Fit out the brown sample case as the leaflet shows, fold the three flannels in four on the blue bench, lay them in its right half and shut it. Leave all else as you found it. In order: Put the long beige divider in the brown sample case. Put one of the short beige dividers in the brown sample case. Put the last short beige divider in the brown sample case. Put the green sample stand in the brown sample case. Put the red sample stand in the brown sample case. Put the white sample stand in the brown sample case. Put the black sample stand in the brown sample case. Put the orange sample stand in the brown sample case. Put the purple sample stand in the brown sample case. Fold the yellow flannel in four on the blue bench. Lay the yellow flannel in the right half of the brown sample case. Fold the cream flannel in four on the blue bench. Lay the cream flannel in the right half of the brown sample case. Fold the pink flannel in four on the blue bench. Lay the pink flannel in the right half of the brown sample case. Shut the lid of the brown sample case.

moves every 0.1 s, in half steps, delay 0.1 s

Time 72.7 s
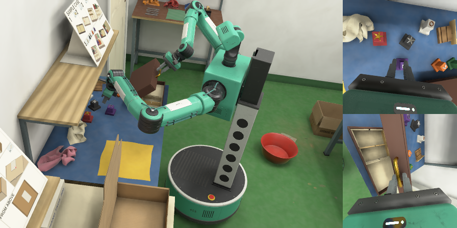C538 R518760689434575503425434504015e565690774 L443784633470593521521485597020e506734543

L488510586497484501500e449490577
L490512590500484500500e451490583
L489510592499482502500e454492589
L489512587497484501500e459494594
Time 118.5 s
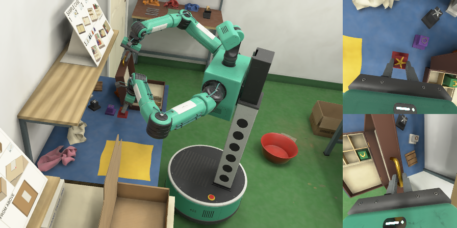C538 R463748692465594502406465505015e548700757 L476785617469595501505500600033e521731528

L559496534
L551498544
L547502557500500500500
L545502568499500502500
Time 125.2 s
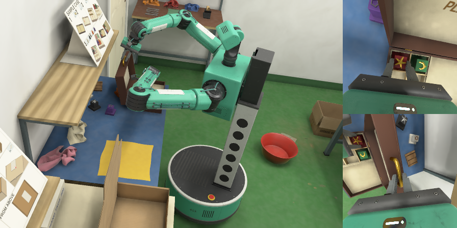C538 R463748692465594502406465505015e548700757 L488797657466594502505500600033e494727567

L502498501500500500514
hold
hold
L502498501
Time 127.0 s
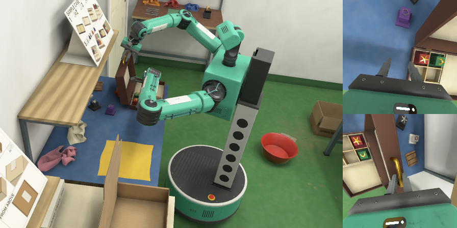C538 R463748692465594502406465505015e548700757 L489788633470595503508499600050e510728539

L453500443499504497500
L450498450498504499500
L452498463498504499500
L453500477498504499500
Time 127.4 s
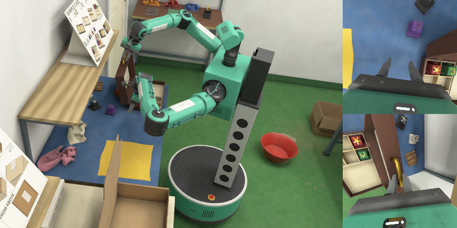C538 R463748692465594502406465505015e548700757 L479788622472596503511500599050e518732530

L449500489500508500500e500498500
L444502495501510503500e494496506
L437502498501510503500e488494514
L433502502499508502500e481496519
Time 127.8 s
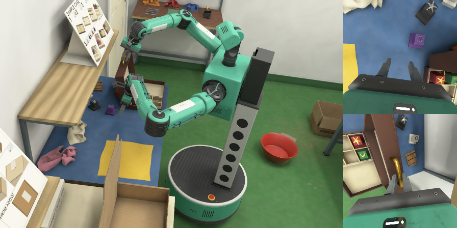C538 R463748692465594502406465505015e548700757 L468789620472596505517500599050e518732530

L429502505499508502500
L428504507501510503500
L426504510500510504500
L428504511500510504500
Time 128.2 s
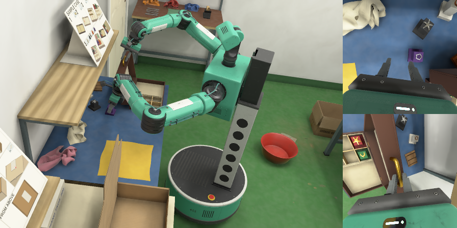C538 R463748692465594502406465505015e548700757 L452790620472596507523500597050e514731535

L429502514501510503500
L432500513501508503500e472494535
L438500519499508502500
L442498523499508502500
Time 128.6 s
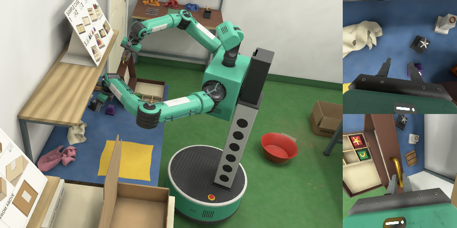C538 R463748692465594502406465505015e548700757 L436791623471595509530500595050e508731542

L446500532500508500500
L448500542500506500500
L453500554498506499500
L459498560498506499500
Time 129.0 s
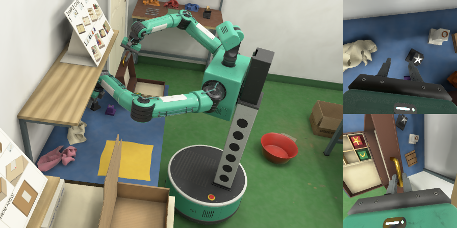C538 R463748692465594502406465505015e548700757 L423792632473596510536500593050e498731556

L466498563498506499500e465496574
L472498564501504498500e471494571
L478496563e472502569
L483498561500498500500e476508566
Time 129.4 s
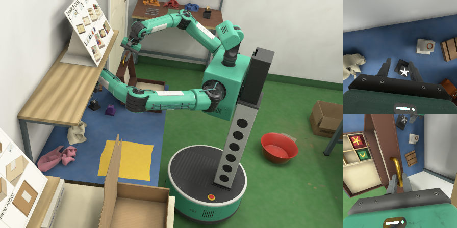C538 R463748692465594502406465505015e548699757 L416792644475596511539500592050e493730567

L488500564499496502500e480502567
L493502564499494502500
L497498564500492500500
L501498562500494500500
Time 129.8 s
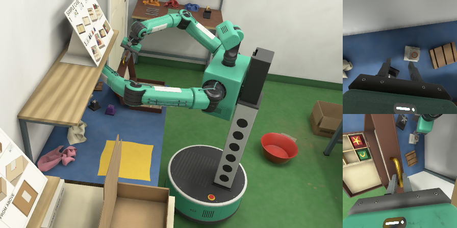C538 R463748692465594502406465505015e548699757 L413793659474596509535500594050e488731583

L504500552499496502500
L505500537
L506498519502498501500
hold
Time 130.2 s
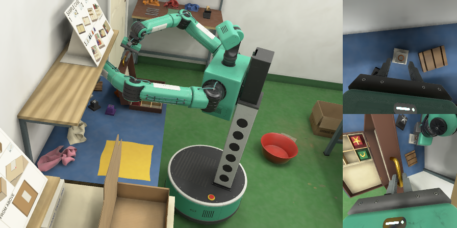C538 R463748692465594502406465505015e548699757 L414793668474596509533500595050e487731590

hold
hold
L502502501500500504500
L501508503501502507500
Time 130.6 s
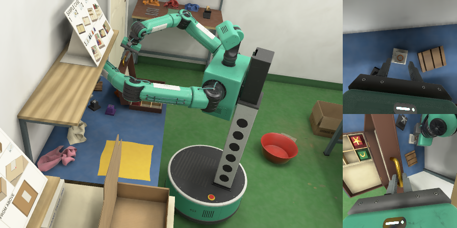C538 R463748692465594502406465505015e548699757 L414793667473596509532500595050e487731590

L499512502502502508500
L499516502502502508500
L496518503
L497516505e497510514
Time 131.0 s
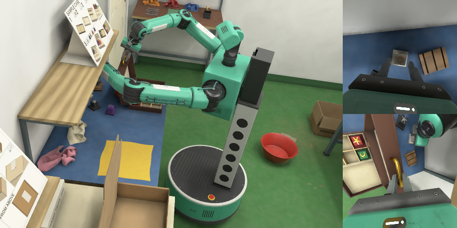C538 R463748692465594502406465505015e548699757 L413797668468594511534501594050e487733588

L497512505e500502513
L496508503e498508512
Le497510510
hold
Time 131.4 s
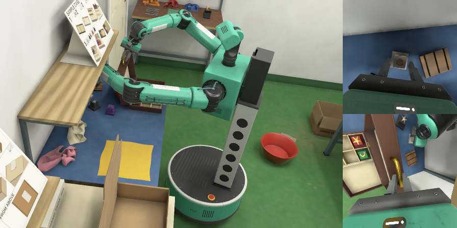C538 R463748692465594502406465505015e548700757 L411800668468594511534501594050e487734590

hold
hold
L504498502500500500460
L504498502500500500460
